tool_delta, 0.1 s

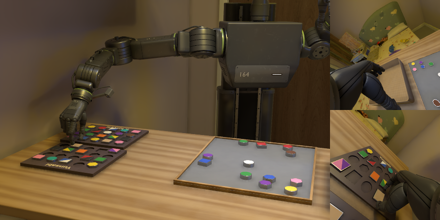R -260 380 1241, 0 100 1, -36 0 -93, 19, tips 12 18 104, 13 63 105, 6 37 58, -9 34 51, -18 34 46. L 423 42 1145, 0 100 0, -5 0 100, 81, tips 13 10 103, 18 -89 104, 3 -90 105, -11 -90 102, -24 -88 86. Base. Camera 415, 0 23 97, 100 -1 0

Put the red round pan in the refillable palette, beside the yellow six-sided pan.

R518493483500500493503t500498500i501501500m500501503r500500503l500500501 L500500500
